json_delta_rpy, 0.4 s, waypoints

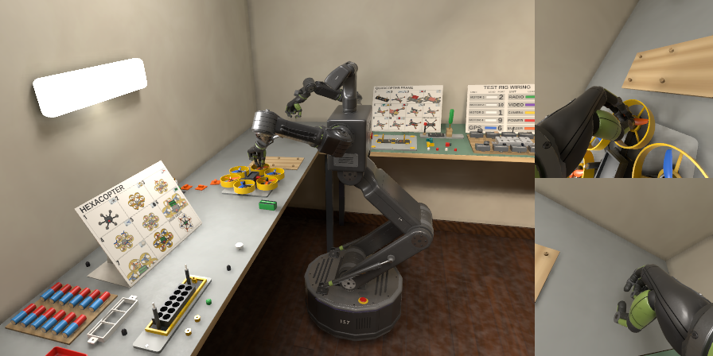R 399 -394 1009, 1 0 -100, 94 -34 1, 11, tips 17 29 106, 18 65 108, 6 44 74, -10 40 66, -21 39 59. L 464 37 881, 4 -4 -100, -75 66 -5, 0, tips 23 -40 123, 24 -56 125, 6 -54 124, -10 -41 58, -22 -41 52. Base. Camera -224 1730 1590, 33 -86 -39, -94 -33 -8

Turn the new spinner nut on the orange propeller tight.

{"right": {"position": {"x": -0.6, "y": -0.1, "z": 0.4}, "rotation": {"roll": 0.0, "pitch": -0.1, "yaw": 0.0}, "thumb": {"thumb_x": 0.0, "thumb_y": -0.2, "thumb_z": 0.0}, "index": {"index_x": -0.5, "index_y": -0.5, "index_z": -0.1}, "middle": {"middle_x": 0.9, "middle_y": 0.2, "middle_z": -1.1}, "ring": {"ring_x": 0.0, "ring_y": 0.0, "ring_z": -0.3}, "little": {"little_x": 0.2, "little_y": 0.0, "little_z": 0.1}}, "left": {"rotation": {"roll": 0.1, "pitch": 0.5, "yaw": 6.7}, "thumb": {"thumb_x": -1.6, "thumb_y": -0.9, "thumb_z": -0.6}, "index": {"index_x": -0.5, "index_y": 1.0, "index_z": -0.5}, "middle": {"middle_x": 0.0, "middle_y": 0.5, "middle_z": -0.5}, "ring": {"ring_x": -0.1, "ring_y": -0.4, "ring_z": -0.7}, "little": {"little_x": 0.0, "little_y": -1.2, "little_z": -1.2}}, "base": {"forward": -0.3, "left": 0.1, "turn_left": 0.0}}
